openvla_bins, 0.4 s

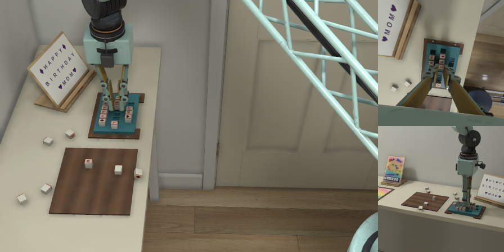R -210 -71 1470, -1 72 70, 100 2 -1, 17. Base. Camera 1035, 1 -71 -70

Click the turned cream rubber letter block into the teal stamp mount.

127 131 131 128 128 130 13 128 128 128
